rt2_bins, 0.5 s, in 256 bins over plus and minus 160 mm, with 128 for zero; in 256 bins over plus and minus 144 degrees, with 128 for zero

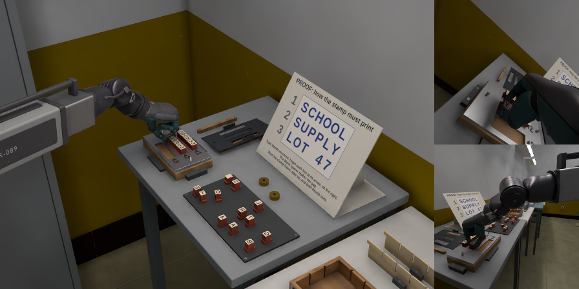R 656 315 52, 13 1 -99, 98 11 13, 0, tips 15 38 121, 15 64 122, 7 33 70, -8 29 64, -17 31 56. Base. Camera 237 -1026 963, 32 76 -56, 91 -41 -4

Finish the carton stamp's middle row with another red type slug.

0 131 129 126 127 134 128 255 128 128 128 128 128 128 128 128 128 128 128 128 128 128 128 128 128 128
